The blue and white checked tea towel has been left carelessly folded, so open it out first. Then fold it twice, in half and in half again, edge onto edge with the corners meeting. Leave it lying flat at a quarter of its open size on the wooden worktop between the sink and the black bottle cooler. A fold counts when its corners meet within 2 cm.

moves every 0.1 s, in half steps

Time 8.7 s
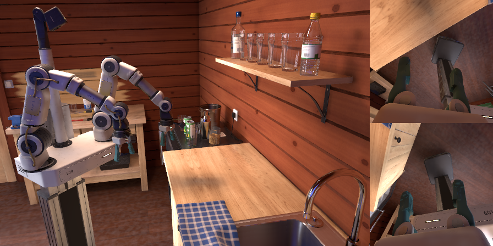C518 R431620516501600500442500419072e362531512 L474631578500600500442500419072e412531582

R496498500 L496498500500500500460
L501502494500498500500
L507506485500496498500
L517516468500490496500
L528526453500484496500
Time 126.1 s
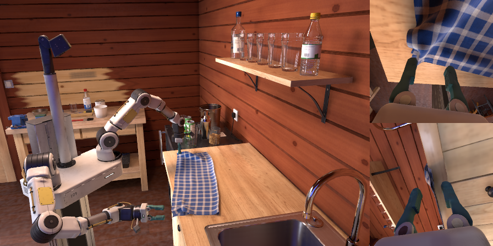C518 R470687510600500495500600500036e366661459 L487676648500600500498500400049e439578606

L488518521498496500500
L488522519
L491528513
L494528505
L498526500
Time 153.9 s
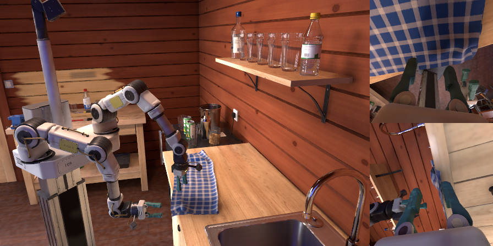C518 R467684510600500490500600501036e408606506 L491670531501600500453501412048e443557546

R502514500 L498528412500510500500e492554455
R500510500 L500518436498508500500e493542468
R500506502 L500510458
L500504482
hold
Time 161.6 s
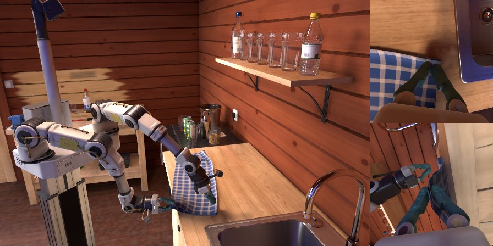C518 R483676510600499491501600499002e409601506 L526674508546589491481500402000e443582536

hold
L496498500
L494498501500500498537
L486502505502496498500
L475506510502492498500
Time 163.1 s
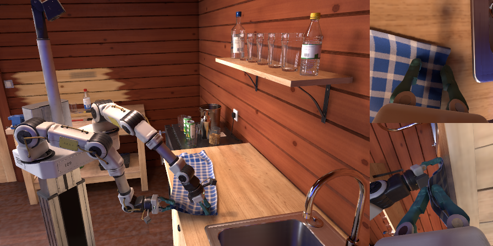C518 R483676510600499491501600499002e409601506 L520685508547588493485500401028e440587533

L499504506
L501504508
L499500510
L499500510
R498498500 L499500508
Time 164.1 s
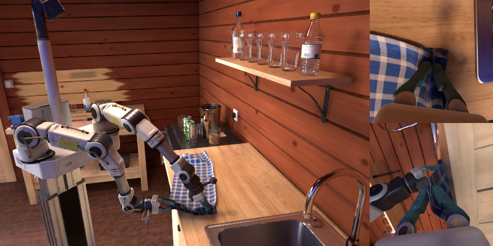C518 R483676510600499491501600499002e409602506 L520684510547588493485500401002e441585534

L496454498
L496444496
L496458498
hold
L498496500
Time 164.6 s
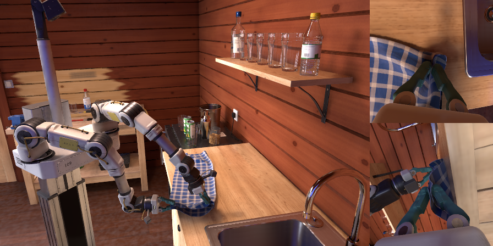C518 R483676510600499491501600499002e409602506 L520676510547588493485500401002e440578534

hold
hold
hold
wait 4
R500488500496500500500 L498488502
R502476502492500501500 L501478506500502500500
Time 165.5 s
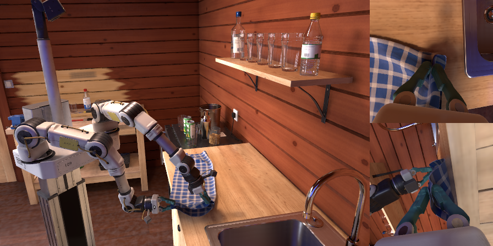C518 R483675510600499491501600498002e409601506 L520675510547588493485500401002e440577534

R508456503484500503500 L505460510
R512438505476500504500 L509448515500502498500
R517420507470498503500e508426517 L516432519500502498500
R517408507466498503500 L516422521500504498500
R519402506464498503500 L516412519500504496500
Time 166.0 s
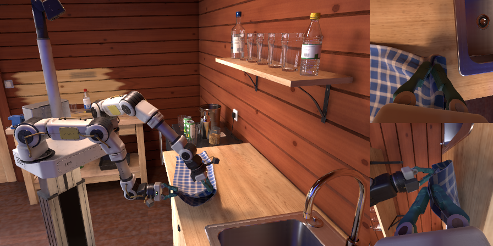C518 R487660511600500492498598478002e411585509 L523662514548588492483500402002e440567537

R516396505464500503500 L514408517497504494500
R516392505466498503500 L513402509497504492500e483448516
R514388505468498503500 L512398505499504492500
R514386503468498501500 L512394501499506490500
R512384503468498501500 L512392501497506490500
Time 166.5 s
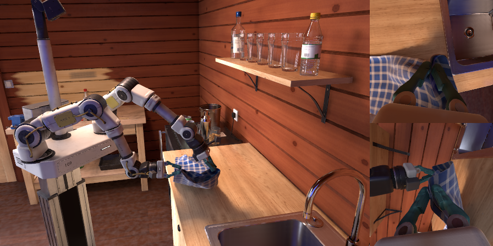C518 R491632512600500494496586449002e406562512 L527636516553584488478500402002e436552542

R512384505468498501500 L512392501497506488500
R512382505468498503500e455422518 L512390501497504488500
R512386505470498503500 L512394501497504488500
R512384503470498501500 L512392501497504488500
R510384503472498500500 L510392501497506488500
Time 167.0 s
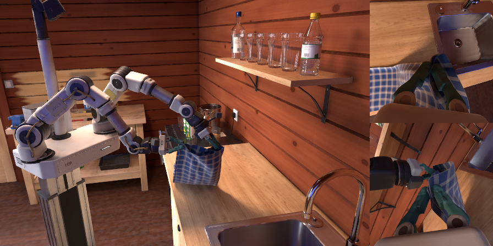C518 R495603513600500495497569428002e395543515 L531610516560578483474499403002e430541548

R508384503474498500500 L508390499497506486500
R506384503478498500500 L506388499497506484500
R506382503480498500500 L504388500494506480500
R504382504482498500500 L504386500494506480500
R502384504482498502500 L502386500494508482500
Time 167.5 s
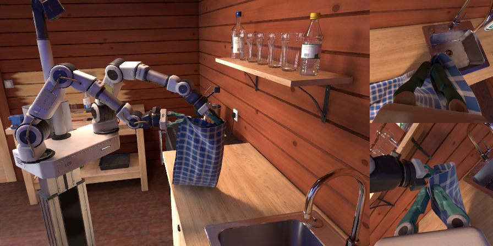C518 R497575514600500497497555416002e382531515 L533582517569568477469500405002e424533554

R502384502482498502500 L502386500494508482500
R502384502482498500500 L502388502494508482500
R502384502482498500500 L504386502492506483500
R502386504482498500500 L502388500493506485500
R500394502484498501500 L500396498495506484500
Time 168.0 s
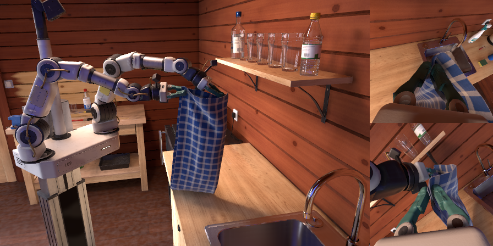C518 R499548515600500498498541409002e372525514 L534555517576557470463499407002e421529560

R500408502486498499500 L500408498495504486500
R498420502488498499500 L500422498495502488500
R498432502488500499500 L498434498497502492500
R496440500488500499500 L496440496497502492500
R496444498488500499500 L496444496497500494500
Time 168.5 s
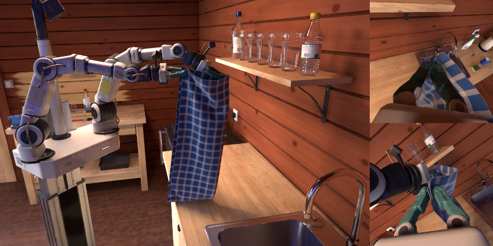C518 R499530515600500499499531405002e369524515 L535538516580550466461500408002e421528561

R496450498490500501500 L496450496497500494500
R496458500492500501500 L496458496497500494500
R496470500 L496470496
R496478500496500498500 L496478498
L496488498500500498500
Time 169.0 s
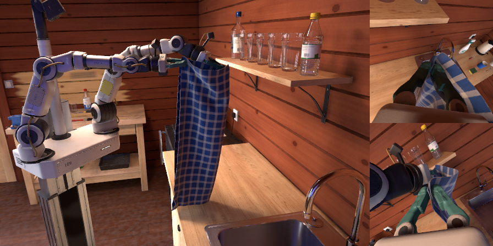C518 R499522515600500499499526404002e369524515 L535530516581547466462500408002e422529561

hold
hold
hold
hold
hold
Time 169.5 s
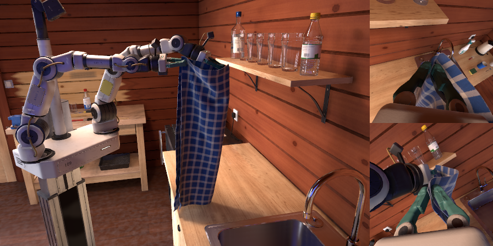C518 R499522515600500499499526404002e369524515 L535530516582547466462500408002e422529561

R494496503
hold
L494496499
hold
hold
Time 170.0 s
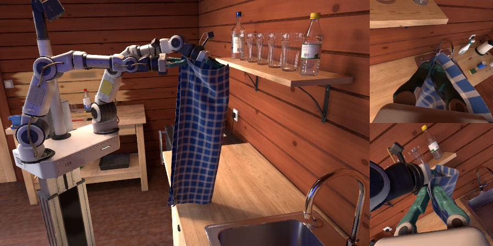C518 R499522515600500499499526404002e368524515 L535530516582547466462500408002e422529561

L496498500
hold
hold
hold
hold
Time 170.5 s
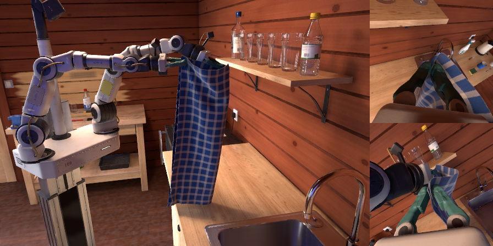C518 R499522515600500499499526404002e368524515 L535530516582547466462500408002e422529561

hold
hold
hold
hold
hold
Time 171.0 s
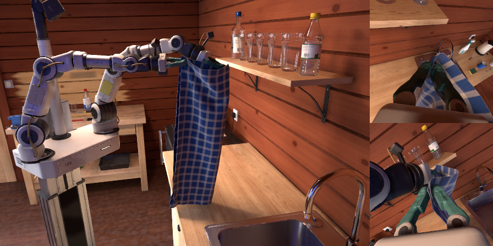C518 R499522515600500499499526404002e368524515 L535530516582547466462500408002e422529561

hold
hold
hold
hold
hold
R496490502 L496488500500500498500
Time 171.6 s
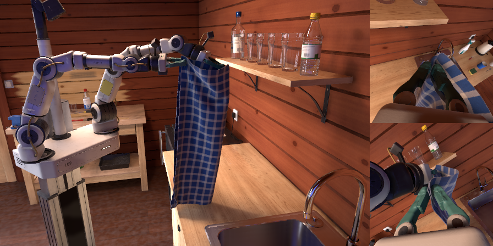C518 R499522515600500499499526404002e368524515 L535530516582547466462500408002e422529561

R496482504 L498478502498500496500
R499472506 L501464506497500492500
R499466508 L503456508495500488500
R505468514 L507458513495500488500
R510476517 L512468517495500490500
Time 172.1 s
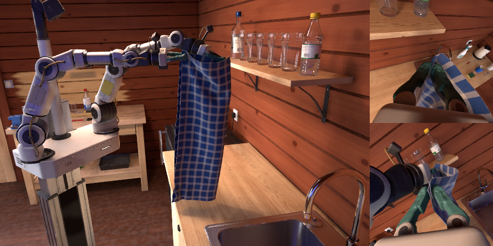C518 R500516517600500499499526404002e370525517 L536522517584541465462500408002e423529562

R514486519 L516482519
R514492517 L514492517498500496500
L507498509
R498498502 L498496502500500498500
R492496499498500500500 L494496499
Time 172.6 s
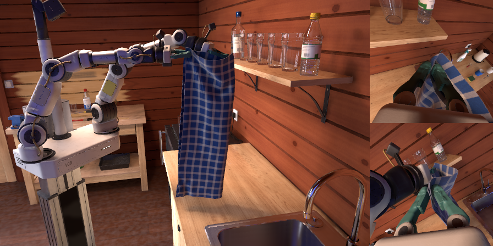C518 R504515520600500499499526404002e373527520 L540520521585538464462499408002e426530563

hold
hold
hold
hold
R496498500
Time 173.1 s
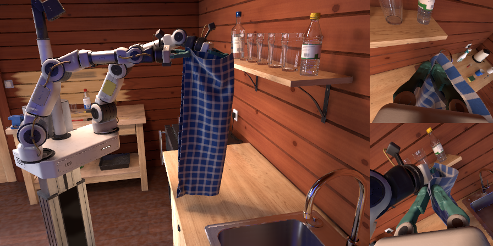C518 R503515520600500499499526403002e373527520 L539520520586538464462500408002e426530563

hold
hold
hold
hold
hold
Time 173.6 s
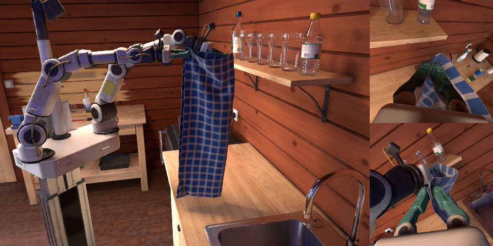C518 R503514520600500499499526403002e373527520 L539520520586538464462500408002e426530563

hold
hold
hold
hold
hold
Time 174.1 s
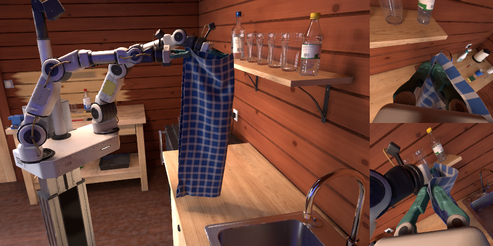C518 R503515520600500499499526403002e373527520 L539520520586538464462500408002e426530563

hold
hold
hold
hold
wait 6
R498498502 L498498500
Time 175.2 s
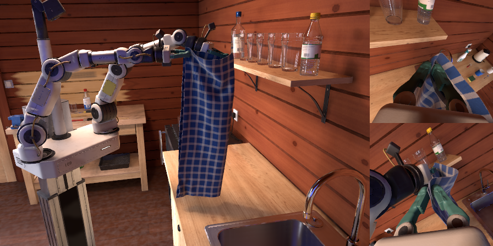C518 R503515520600500499499526403002e373527520 L539520520586538464462500408002e426530563

R500500504498498500500 L500498504
R507502507494498499500 L507498507500500502500
R511504511490496499500 L511498511502500502500
R516508517486494499500 L515500515502500504500
R518512523486492499500 L518506521502500504500
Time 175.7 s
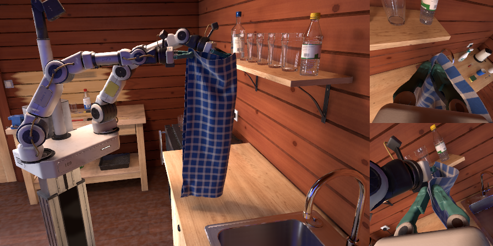C518 R507516523600500502502518402002e377528520 L543520523585540465462500408002e430532563

R515524533484492499500 L515518531503500508500
R508534541484490499500 L510528541503500510500
R501548554484490497500 L503544552505500512500
R497558558484488497500 L497556558507500513500
R495566563488488499500 L493564563507498515500
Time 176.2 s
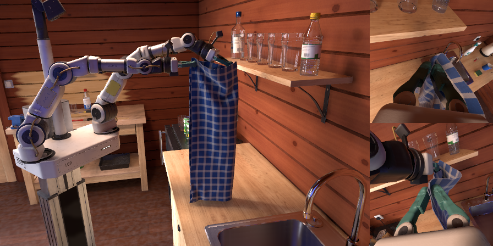C518 R509527535599500511511505401002e379530520 L545531535581549467462500408002e431531567

R495566561490490499500 L493568563507498515500e491492511
R495568563492490499500 L495570559507498515500e495494508
R495570561494490499500 L495570561507498515500
R495570563496490500500 L495570561505496516500
R495568563496490500500 L493570563505496516500
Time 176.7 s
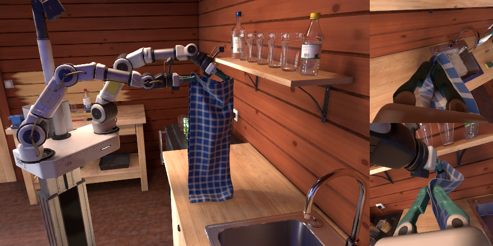C518 R509545550598500519519499402002e381532524 L545549550574560471464500407002e428529570

R495566563496490498500e517522531 L493568561505498516500
R493568561496490498500e519524530 L493568561507498515500
R493568561496492498500e521526528 L495568561507498515500
R495568559498492500500e522528524 L495568561505496516500
R495570559500490500500 L495570561505496516500
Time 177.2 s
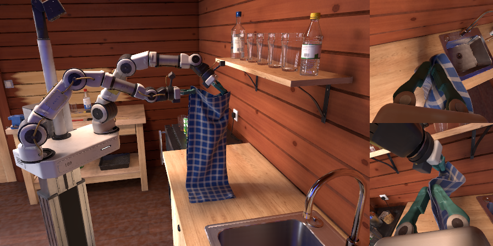C518 R508562565597500526526497404002e385538531 L545566565566571476466500406002e431530574

R495570559502490500500 L495572559505496514500
R495570557504490502500 L495570557505498514500
R495570555508492503500 L495572555505498514500
R495572553510492503500 L495572555505498514500
R494572551510490503500 L495574555505496514500
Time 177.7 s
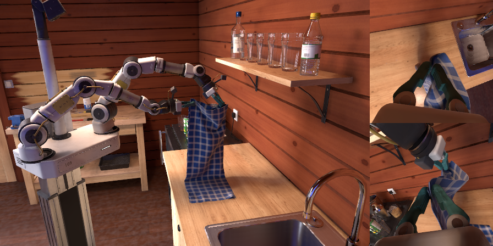C518 R508580579594500533533503406002e391546536 L544585579558579480468500405002e436533577

R494566547510490503500 L496566551505496512500
R495556539508492503500 L496556543505498510500
R494540529506496501500 L494540529505498508500
R494524519504496500500 L494524519503498506500
R493510509 L495510508
